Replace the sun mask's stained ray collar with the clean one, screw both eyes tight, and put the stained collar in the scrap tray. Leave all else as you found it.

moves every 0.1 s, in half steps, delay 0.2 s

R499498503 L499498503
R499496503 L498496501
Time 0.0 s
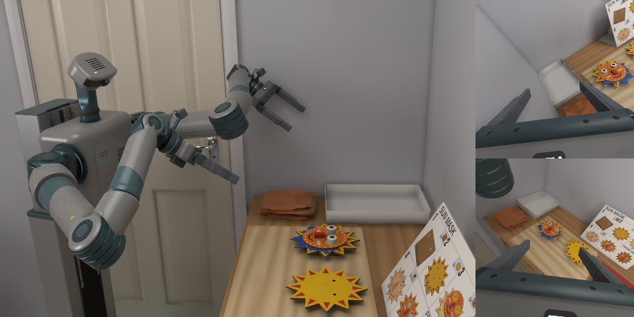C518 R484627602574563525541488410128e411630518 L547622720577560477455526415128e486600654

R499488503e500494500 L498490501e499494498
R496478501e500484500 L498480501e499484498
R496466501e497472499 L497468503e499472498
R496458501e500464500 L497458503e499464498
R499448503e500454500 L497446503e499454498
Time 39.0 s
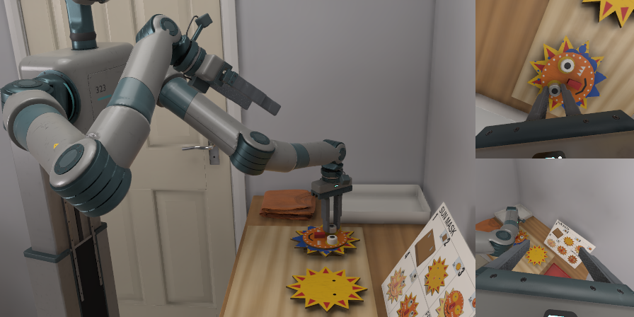C518 R509562532574563525541488410128e436565448 L565695642500600500416500446031e502605590

L498498501500372500500
L498498501500412500500
L498498501500456500500
L498492501
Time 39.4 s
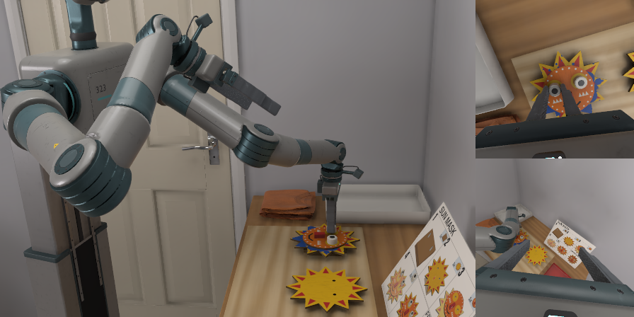C518 R509562532574563525541488410128e435565448 L565695642500600500483500402031e505600589

L498486501
L498486501
hold
hold
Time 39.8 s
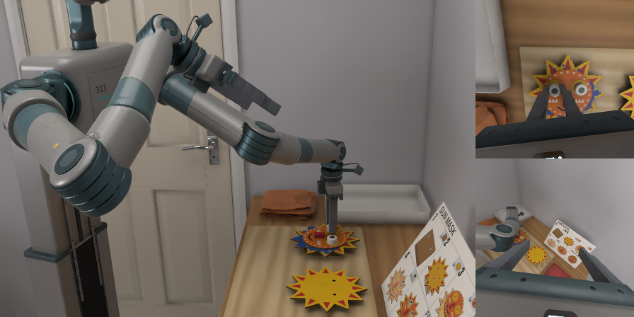C518 R509562532574563525541488410128e435565448 L565694642500600500502500400031e505599589

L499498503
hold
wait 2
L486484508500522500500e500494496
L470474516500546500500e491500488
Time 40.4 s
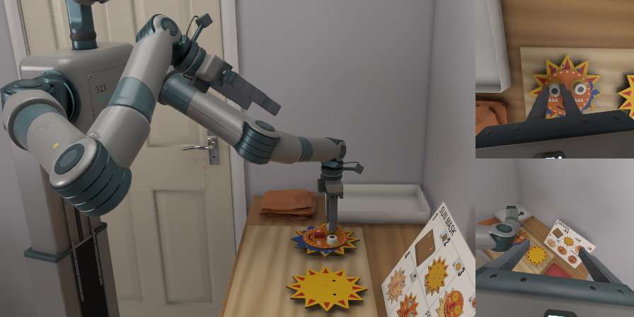C518 R509562532574563525541488410128e435565448 L565693642500600500502500400031e505598589

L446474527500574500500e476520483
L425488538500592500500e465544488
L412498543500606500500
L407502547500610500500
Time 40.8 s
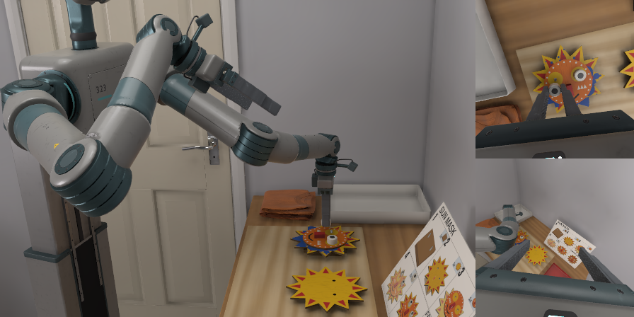C518 R509562532574563525541488410128e436565448 L560690645500600501472501404032e503599587

L409502546499608503500
L414502544499604503500e478528500
L418502543500600500500e501496497
L422502541500598500500e505490496
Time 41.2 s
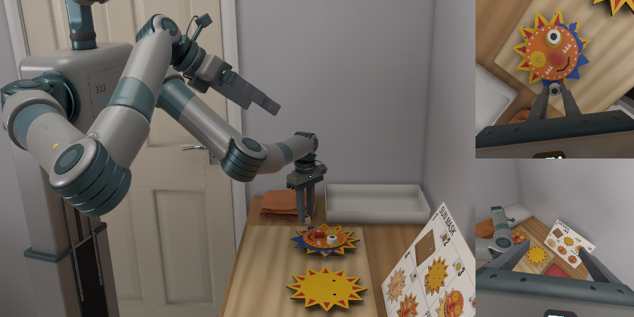C518 R509562532574563525541488410128e436565448 L544690653500600500419500441031e495609585

L419504540501596502500e502498499
L423518539501598502500e495516508
L430538536501598502500e488530513
L450554526501582502500e487534516
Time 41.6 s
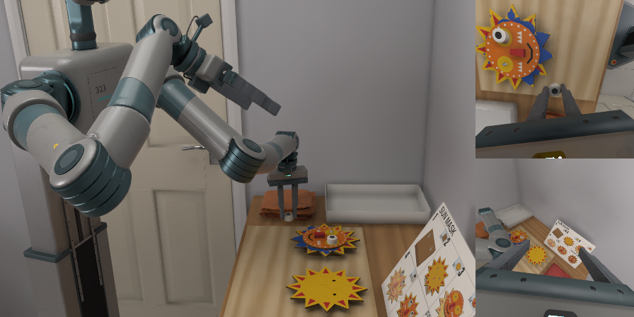C518 R509562532574563525541488410128e436565448 L530691660501600500400501497031e495609584

L473558515501556502500e494520513
L491550505500530500500e500510511
L498536501e500504506
L498520501
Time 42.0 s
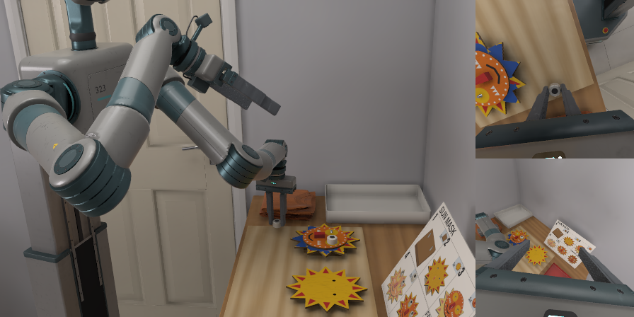C518 R509562532574563525541488410128e436565448 L522700664500600500409500541031e493614587

L498508501500502500500
hold
L498500501
hold
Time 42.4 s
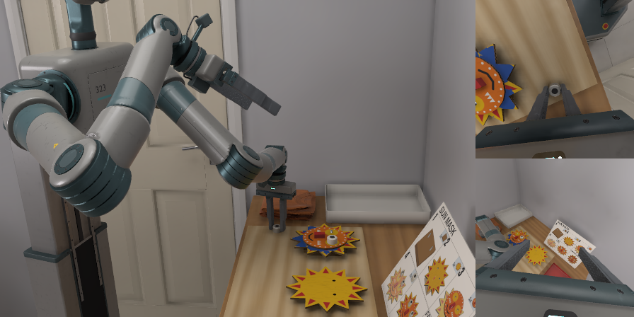C518 R509562532574563525541488410128e435565448 L522704664500600500410500545031e493615588

L498500501500500500513
hold
hold
hold
hold
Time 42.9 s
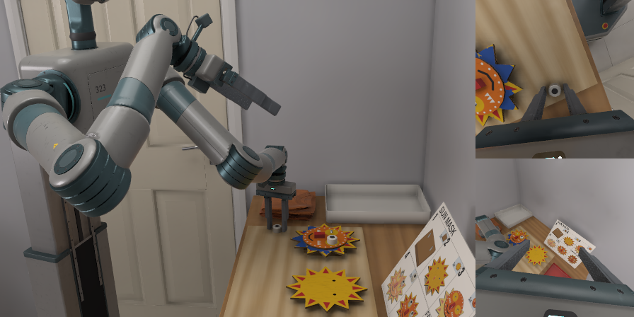C518 R509562532574563525541488410128e435565448 L522704664500600500411500545044e493615588

L499476503500516500500
L499446503500536500496
L508424493500568500500e510470481
L519420482500596500500e515456477
L536438467498616501500e524438474
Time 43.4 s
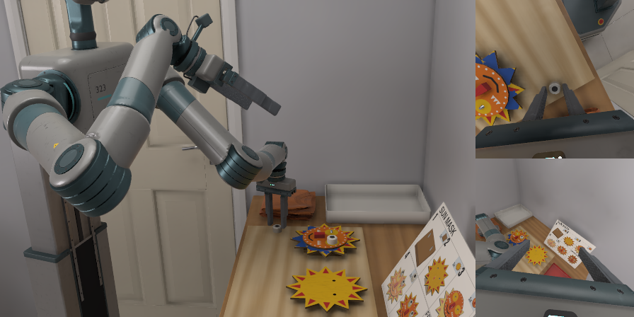C518 R509562532574563525541488410128e435565448 L522698664500600501417500556040e492615587

L549462455500626500500e524432474
L560484445498630501500e528424474
L565494441500632500500e525426477
L565498441500632500500e521436481
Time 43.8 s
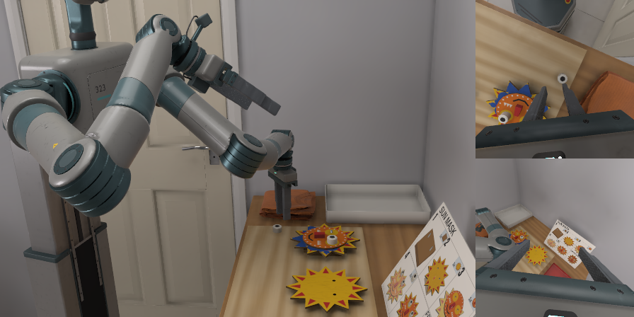C518 R509562532574563525541488410128e435565448 L529689658500600500473500596040e496605583

L565500441500632500500e511452485
L565500441500632500500e511460489
L565500441500632500500e510466492
L566498438499632498500e509472495
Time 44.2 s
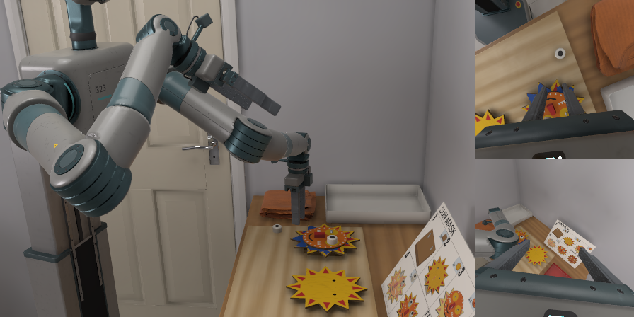C518 R509562532574563525541488410128e436565448 L540689647500600500551500586040e499594579

L566500438499632498500e503486497
L567500440499632498500e507484502
L565500441500630500500e505492502
L557498448499616498500e507500506
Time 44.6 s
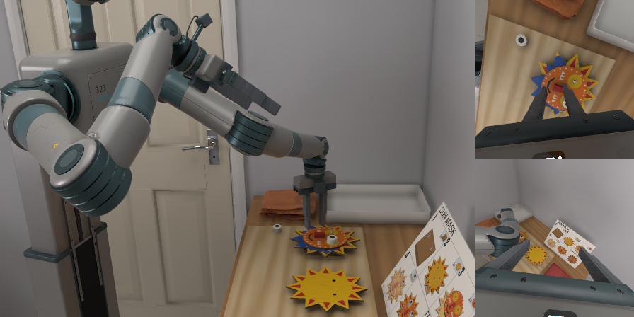C518 R509562532574563525541488410128e436565448 L552689636500600500597500522040e500589577

L544500459499592498500e502508506
L528500474499560498500
hold
hold
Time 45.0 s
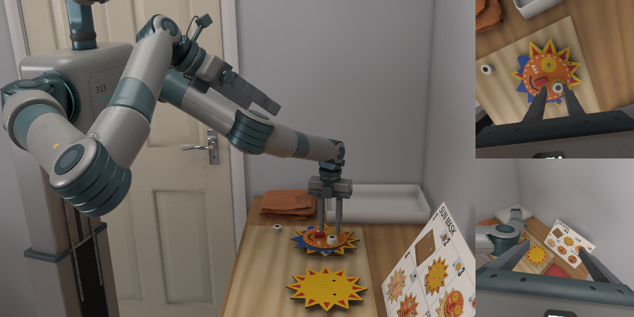C518 R509562532574563525541488410128e435565448 L562689627500600500590500457040e501588578

L499498503
hold
hold
hold
hold
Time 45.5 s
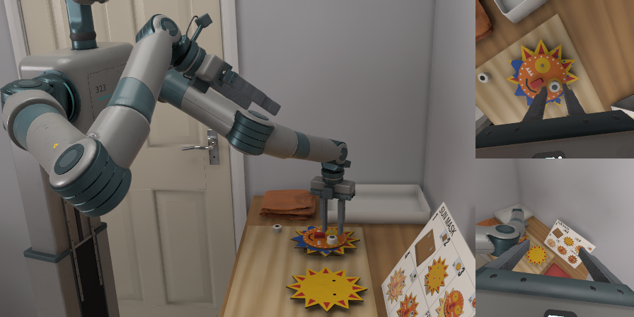C518 R509562532574563525541488410128e435565448 L563689626500600500587500450040e501588578

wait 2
L497514503500502500500
L497530503
L497540503
L499536503
L499522503
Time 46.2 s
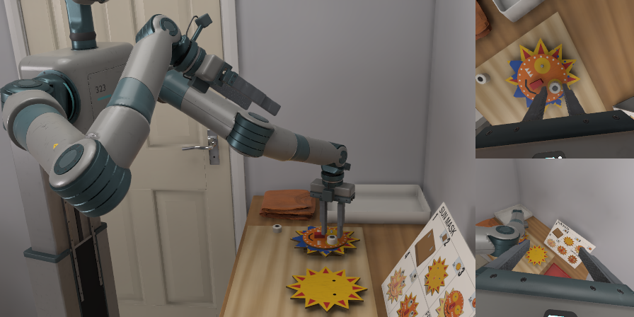C518 R509562532574563525541488410128e435565448 L563692626500600501586500450040e501590578

L497510503
hold
hold
L498498501500502500480
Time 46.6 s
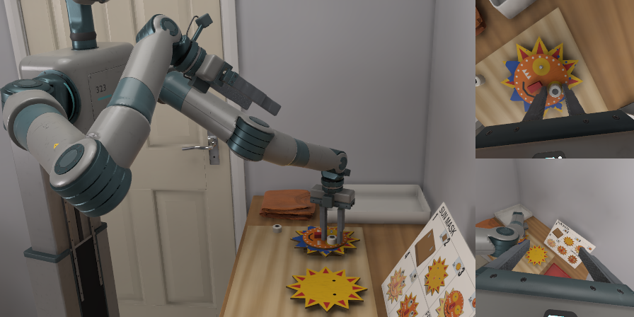C518 R509562532574563525541488410128e435565448 L563696626500600500586500450040e501593580

hold
hold
hold
hold
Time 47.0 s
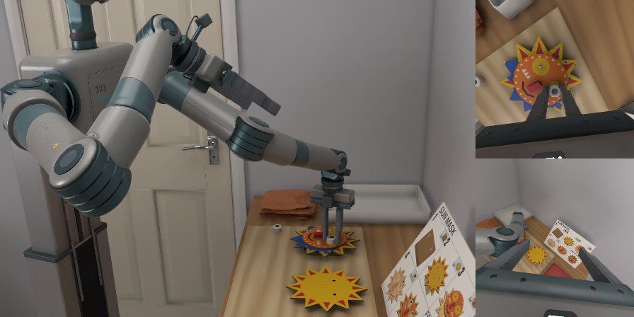C518 R509562532574563525541488410128e435565448 L563696626500600501586500449031e501593580

hold
L499500503498454501500
L499498503500406500500e513484506
L499498503500372500500
L499498503500364500500
L499498503500364500500e513482506
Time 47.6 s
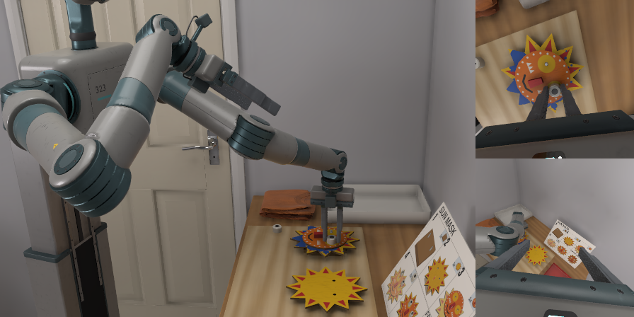C518 R509562532574563525541488410128e435565448 L563696626500600500598500480031e501592580

L501498502500364500500
L501498502500364500500e514480508
L501498502500364500500
L499498503500364500500e514482508
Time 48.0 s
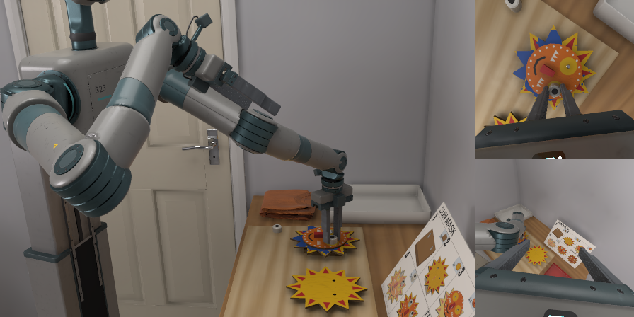C518 R509562532574563525541488410128e436565448 L563696626500600500581500559031e503588581

L499498503500362500500
L499498503500362500500
L500498504500364500500e509488507
L500498504500364500500
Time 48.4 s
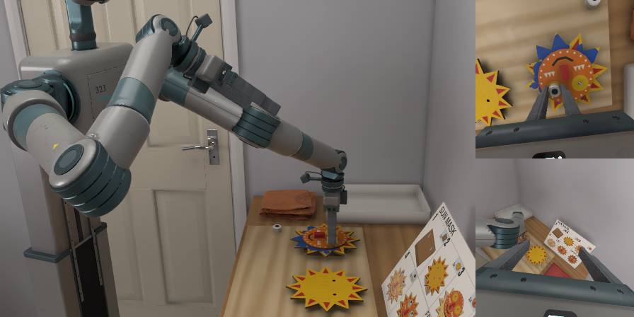C518 R509562532574563525541488410128e435565448 L563696626500600500511500599031e505585581

L500498504500364500500e513488510
L500498504500364500500
L500498504500364500500e509488507
L498498505500362500500
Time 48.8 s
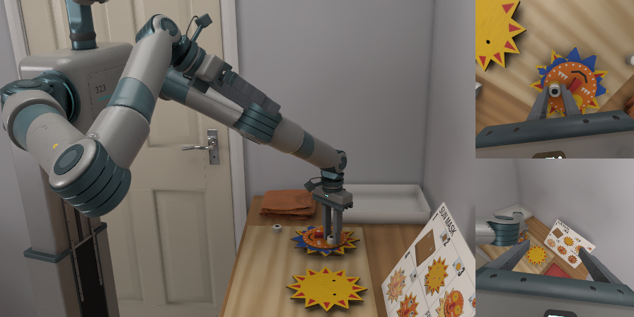C518 R509562532574563525541488410128e435565448 L563696625500600500434500575031e507583582

L498498505501362502500
L498498505501362502500e510492509
L498500505500364500500
L498500505500364500500
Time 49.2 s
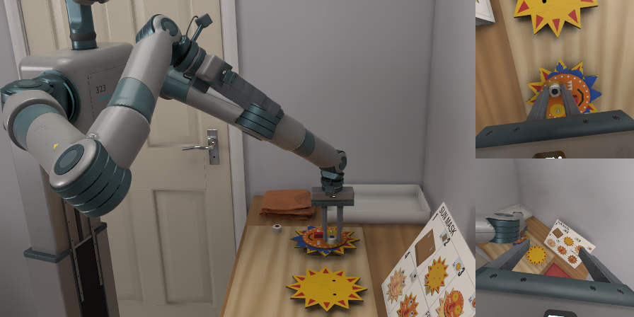C518 R509562532574563525541488410128e435565448 L563696625500600500400500501031e508581582

L498500505500364500500e507492508
L498498505501364502500
L498498505500364500500
L498498505500364500500e507496508
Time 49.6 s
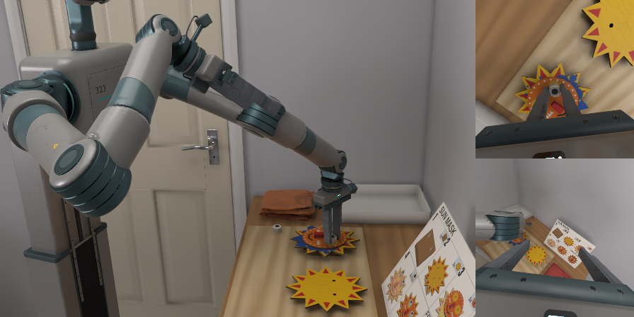C518 R509562532574563525541488410128e436565448 L563696626500600500432500427031e509579583

L497498503500362500500
L497498503500362500500
L497498503500370500500e507498508
L497498503500410500500
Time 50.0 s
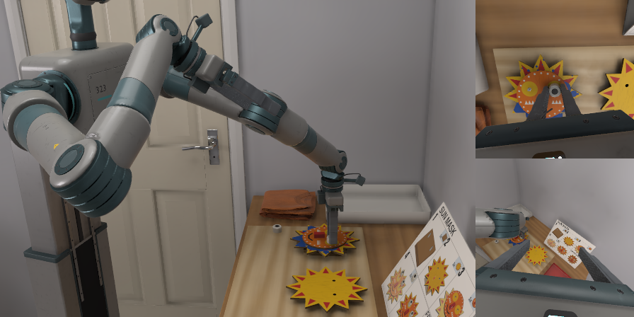C518 R509562532574563525541488410128e436565448 L563696626500600500509500400031e510577584

L499498503500454500500
hold
hold
hold
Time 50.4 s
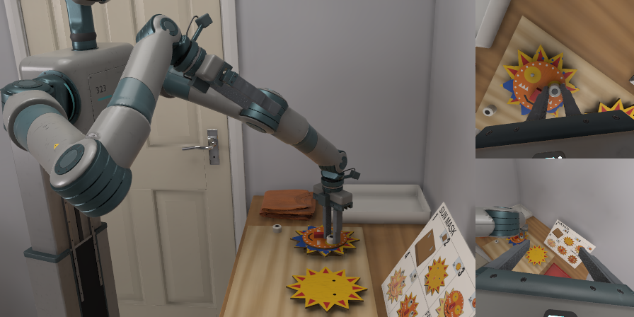C518 R509562532574563525541488410128e436565448 L563696626500600500556500417031e510576584

L499500503500546500510
L499500503500594500507
L496500501498628501500e499512503
L498498501498636501500
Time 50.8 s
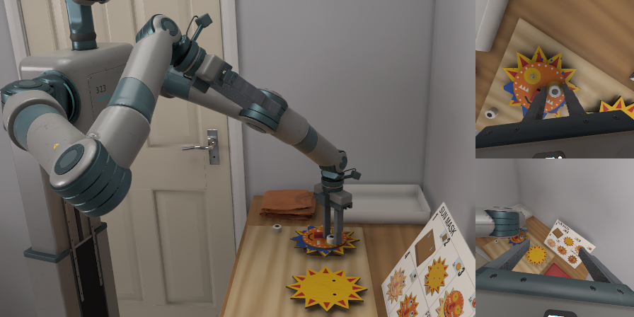C518 R509562532574563525541488410128e436565448 L563696626500600500544500410041e510576584

L498498501498636501500e499506503
L498498501500636500500
L498498501499636498500
L498498501499636498500e497510499
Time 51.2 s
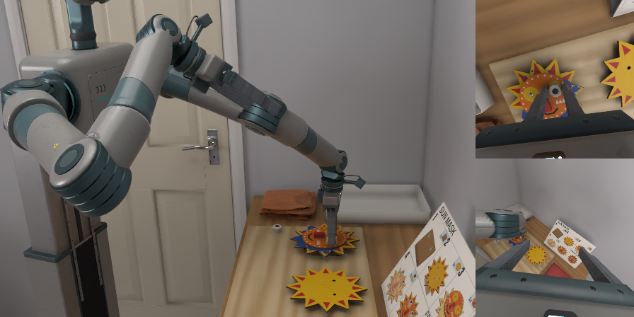C518 R509562532574563525541488410128e436565448 L563696626500600500465500406038e510578584

L498498501500636500500
L498498501500636500500
L498498501500636500500e496516500
L497498503498636501500
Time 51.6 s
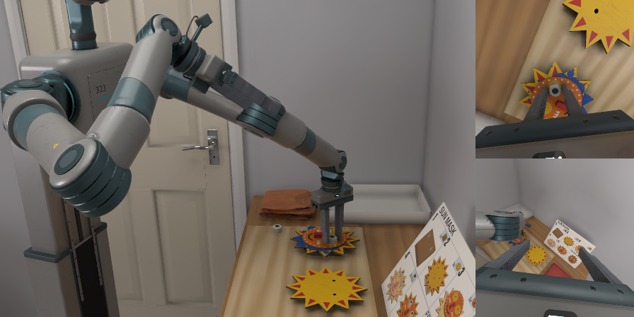C518 R509562532574563525541488410128e435565448 L563696626500600500407500463038e509579583

L499498503500636500500e499512503
L499500503500636500500
L498500501500636500500
L497498503500638500500e496516501
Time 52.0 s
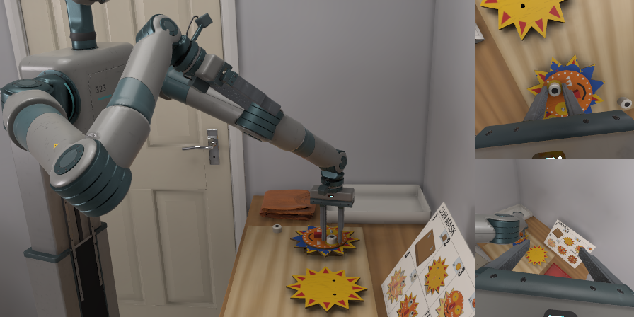C518 R509562532574563525541488410128e436565448 L563696626500600500410500544038e508581582

L498498501500638500500
L499498503500636500500
L498500501500636500500e493516498
L499498503500636500500
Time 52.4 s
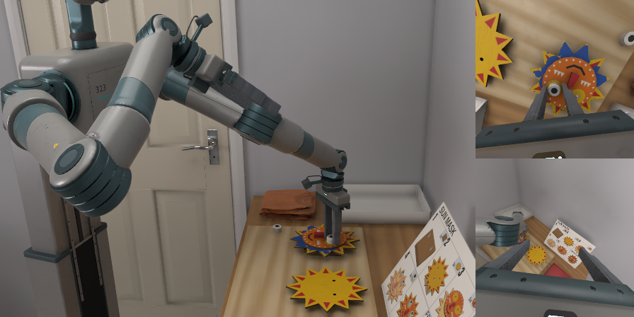C518 R509562532574563525541488410128e435565448 L563696626500600500473500596038e506583582

L498498501500636500500
L496498501500636500500e494518500
L499498503500636500500
L499498503500636500500
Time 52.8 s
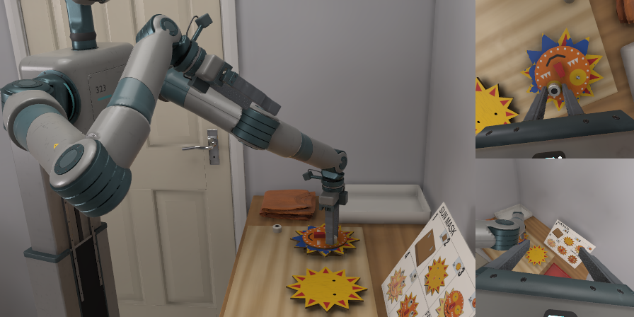C518 R509562532574563525541488410128e435565448 L563696626500600500553500585038e505586581

L499500503500636500500e494520502
L499500503500636500500
L498498501498636501500
L498498501498630501500e493522503
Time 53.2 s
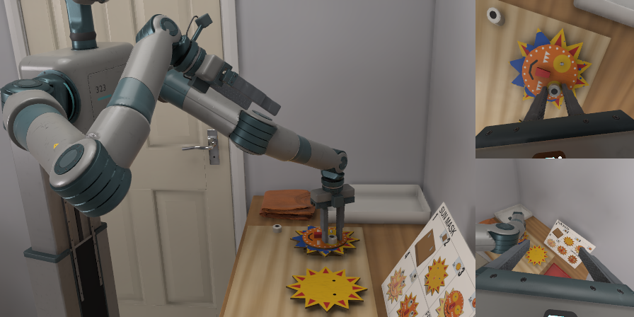C518 R509562532574563525541488410128e435565448 L563696626500600500598500518038e503589580

L498498501499590498500
L498500501499538498486
L496500501499468498500
L499498503500412500500e510486505
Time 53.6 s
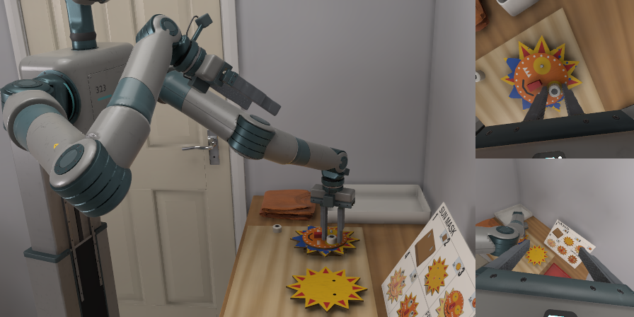C518 R509562532574563525541488410128e435565448 L563696626500600500588500452038e501592580

L499498503500376500500
L499498503500366500500
L499498503500364500500e513478506
L499498503500364500500
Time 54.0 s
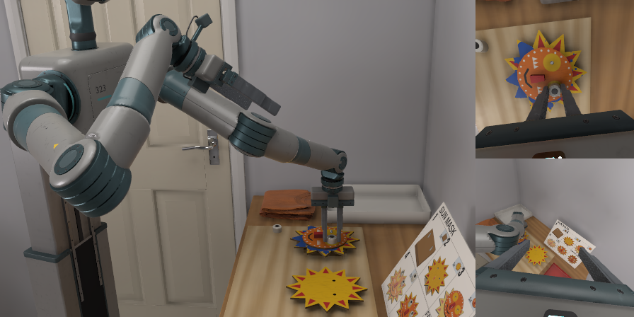C518 R509562532574563525541488410128e436565448 L563696626500600500600500501031e502590580

L501498502500362500500
L501498502500364500500e511484506
L501498502500364500500
L501498502500364500500
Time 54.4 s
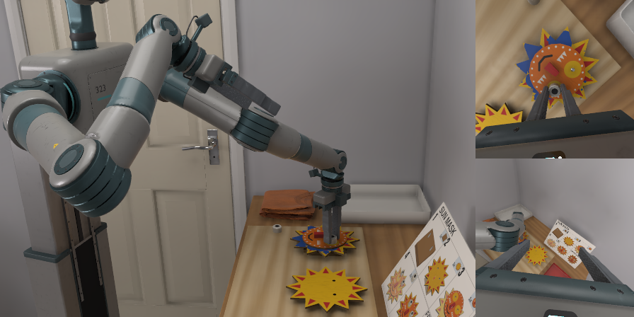C518 R509562532574563525541488410128e436565448 L563696626500600500567500574031e504587581

L499498503500364500500e512486508
L500498504500364500500
L500498504500362500500
L500498504500362500500e509488507
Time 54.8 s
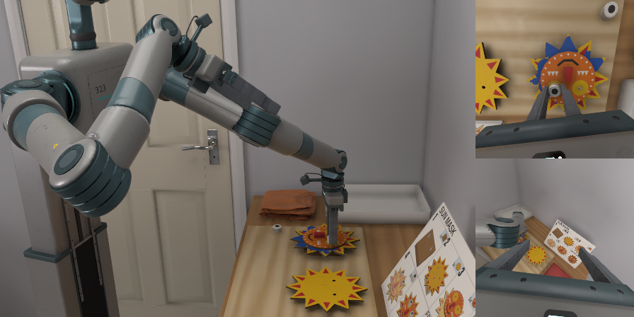C518 R509562532574563525541488410128e435565448 L563696626500600500490500600031e506584581

L500498504500364500500
L500498504500364500500
L498498505500364500500e509490507
L498498505500362500500
